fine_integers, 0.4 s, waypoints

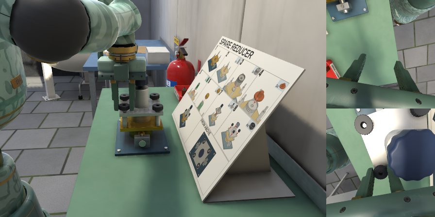R 405 -32 975, 0 -1 -100, 100 -7 0, 27. L 359 223 1049, 1 0 -100, -90 44 -1, 60. Base. Camera 420 -661 1225, 12 92 -38, 99 -13 2
40467,-3176,97471,22998,21346,-117,2714,35858,22348,104916,-16539,26612,-51,5967,0,0,0

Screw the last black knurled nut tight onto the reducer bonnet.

40367,-3315,97032,24058,20154,-182,3510,35881,22292,104911,-16539,26612,-38,5967,-6,-13,-3
